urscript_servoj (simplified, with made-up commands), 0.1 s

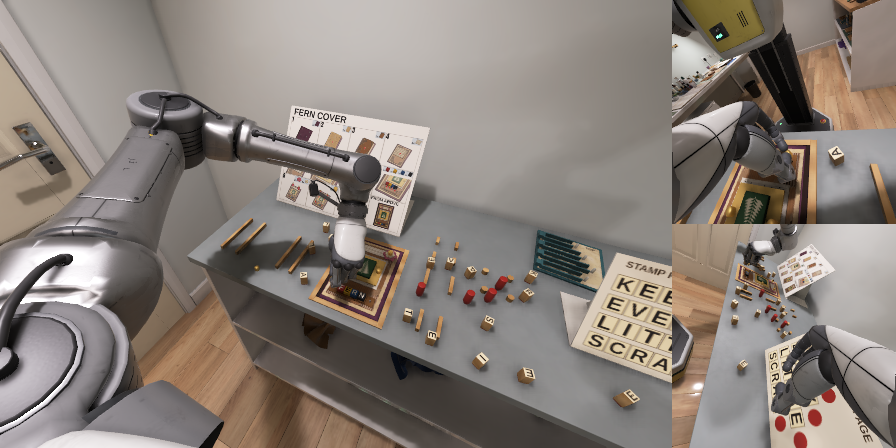R joints 33 103 -32 119 123 -52 -38, 499 -420 152, 0 0 -100, 50 87 0, 9, tips 17 33 122, 18 69 124, 7 47 80, -11 43 71. L joints 81 58 -85 111 129 -83 -86, 467 203 44, -11 17 -98, 87 50 -1, 0, tips 18 -42 123, 19 -62 124, 7 -48 68, -11 -47 60. Torso joints 653. Base. Head 26 41. Camera 131 34 539, 67 32 -66, 43 -90 0
right: servoj([0.5701, 1.7974, -0.5604, 2.0830, 2.1552, -0.9063, -0.6590])
right: rq_move(232)
right: set_thumb([0.017, 0.033, 0.122])
right: set_index([0.018, 0.069, 0.124])
right: set_middle([0.007, 0.047, 0.080])
right: set_ring([-0.011, 0.043, 0.071])
left: servoj([1.4202, 1.0207, -1.4885, 1.9314, 2.2489, -1.4445, -1.4931])
left: rq_move(255)
left: set_thumb([0.018, -0.042, 0.123])
left: set_index([0.019, -0.062, 0.124])
left: set_middle([0.007, -0.048, 0.068])
left: set_ring([-0.011, -0.047, 0.060])
set_torso([0.653])
set_base([0.000, 0.000, 0.0000])
set_head([0.4459, 0.7216])

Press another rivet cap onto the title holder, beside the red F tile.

right: servoj([0.5698, 1.7974, -0.5604, 2.0822, 2.1563, -0.9059, -0.6603])
right: set_thumb([0.017, 0.033, 0.123])
right: set_ring([-0.011, 0.044, 0.070])
left: servoj([1.4114, 1.0121, -1.4867, 1.9305, 2.2445, -1.4303, -1.4870])
left: rq_move(254)
left: set_thumb([0.018, -0.050, 0.119])
left: set_index([0.021, -0.052, 0.119])
left: set_ring([-0.011, -0.047, 0.061])
set_base([0.000, 0.000, -0.0005])
